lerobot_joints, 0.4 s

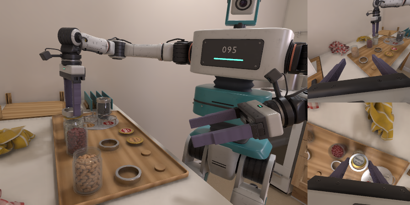R joints 87 67 -82 87 -92 96 -149, 478 -436 130, 0 0 -100, -20 -98 0, 72. L joints 93 64 -116 133 -4 -11 81, 436 41 174, 48 -81 -34, -86 -51 0, 104. Torso joints 388. Base. Camera 854 227 348, -77 -59 -24, -62 79 6
{"right_j1.pos": 87.2, "right_j2.pos": 66.8, "right_j3.pos": -81.7, "right_j4.pos": 86.8, "right_j5.pos": -91.6, "right_j6.pos": 95.7, "right_j7.pos": -148.7, "right_grip.pos": 56, "left_j1.pos": 92.6, "left_j2.pos": 64.0, "left_j3.pos": -116.1, "left_j4.pos": 132.7, "left_j5.pos": -3.7, "left_j6.pos": -10.9, "left_j7.pos": 81.4, "left_grip.pos": 81, "t1.pos": 388.5, "forward.pos": 0.0, "left.pos": 0.0, "turn_left.pos": 0.0}

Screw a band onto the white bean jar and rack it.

{"right_j1.pos": 85.3, "right_j2.pos": 67.1, "right_j3.pos": -82.2, "right_j4.pos": 87.4, "right_j5.pos": -92.1, "right_j6.pos": 93.4, "right_j7.pos": -148.4, "right_grip.pos": 43, "left_j1.pos": 92.5, "left_j2.pos": 64.0, "left_j3.pos": -116.1, "left_j4.pos": 132.7, "left_j5.pos": -3.7, "left_j6.pos": -10.9, "left_j7.pos": 81.4, "left_grip.pos": 81, "t1.pos": 388.5, "forward.pos": -0.1, "left.pos": 0.1, "turn_left.pos": 0.0}
